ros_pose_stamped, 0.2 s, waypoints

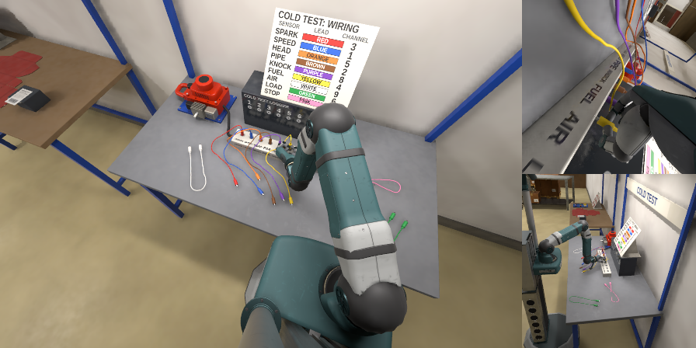R 585 273 69, 95 -13 -28, 13 99 0, 2, tips 15 34 107, 19 56 109, 6 46 63. Base. Head 21 61. Camera 1 196 840, 45 17 -88, 35 -94 0
pose: {position: {x: 0.5853, y: 0.2727, z: 0.0686}, orientation: {x: 0.054, y: 0.797, z: -0.040, w: 0.600}}
gripper: {position: 0.0016}
thumb: {thumb_x: 0.0150, thumb_y: 0.0342, thumb_z: 0.1070}
index: {index_x: 0.0187, index_y: 0.0559, index_z: 0.1089}
middle: {middle_x: 0.0062, middle_y: 0.0456, middle_z: 0.0628}
base: {forward: 0.0000, left: 0.0000, turn_left: 0.000}
head: {pan: 0.361, tilt: 1.072}

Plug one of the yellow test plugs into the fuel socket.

pose: {position: {x: 0.5841, y: 0.2721, z: 0.0666}, orientation: {x: 0.053, y: 0.797, z: -0.042, w: 0.600}}
gripper: {position: 0.0000}
thumb: {thumb_x: 0.0170, thumb_y: 0.0432, thumb_z: 0.1020}
index: {index_x: 0.0207, index_y: 0.0459, index_z: 0.1029}
middle: {middle_x: 0.0062, middle_y: 0.0456, middle_z: 0.0618}
base: {forward: -0.0001, left: 0.0000, turn_left: 0.000}
